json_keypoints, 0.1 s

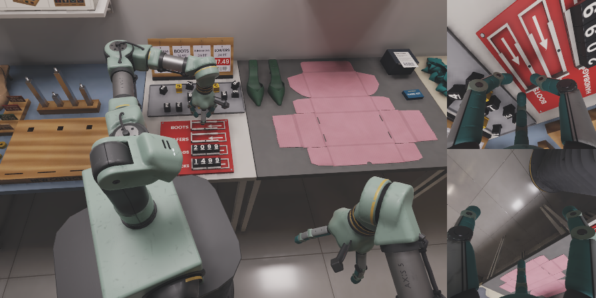R 412 -184 255, 0 0 -100, 0 100 0, 142, tips 0 -82 147, 71 41 147, -71 41 147. L 318 452 62, -7 1 -100, -32 -95 1, 35, tips 0 25 146, 22 -13 146, -23 -13 147. Base. Camera 76 -242 915, 25 50 -83, 92 -39 4
{"right": {"points": [412.3, -184.2, 375.1, 412.1, -265.3, 255.1, 412.1, -103.2, 255.1], "thumb": [0.0, -81.8, 146.7], "index": [70.7, 40.8, 146.7], "middle": [-70.7, 40.8, 146.7]}, "left": {"points": [325.8, 450.7, 181.4, 308.8, 426.2, 61.9, 326.6, 478.7, 61.5], "thumb": [0.0, 25.4, 146.2], "index": [22.2, -12.9, 146.2], "middle": [-22.7, -12.8, 146.6]}, "base": [0.0, 0.0, 0.000]}

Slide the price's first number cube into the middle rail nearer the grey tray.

{"right": {"points": [412.4, -184.5, 374.9, 412.3, -265.5, 254.8, 412.3, -103.4, 254.9]}, "left": {"points": [319.5, 531.1, 180.0, 315.7, 504.4, 59.8, 317.6, 559.7, 60.2], "thumb": [0.0, 25.5, 146.2], "index": [21.9, -13.0, 146.1], "middle": [-22.7, -13.0, 146.6]}, "base": [-0.1, 0.2, 0.000]}
